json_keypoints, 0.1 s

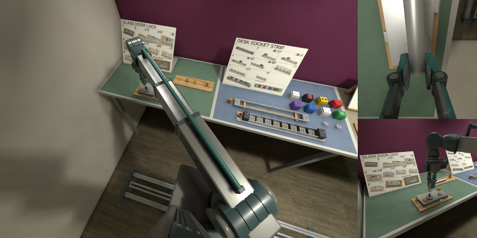R 581 584 1010, 0 0 -100, -100 -4 0, 18. Camera 19 189 1642, 48 14 -86, 29 -96 0
{"arm": {"points": [581.2, 584.2, 1129.6, 600.0, 584.8, 1009.6, 562.1, 583.4, 1009.6]}}

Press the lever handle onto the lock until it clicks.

{"arm": {"points": [580.4, 584.0, 1120.6, 591.1, 584.1, 1000.6, 571.1, 584.1, 1000.5]}}
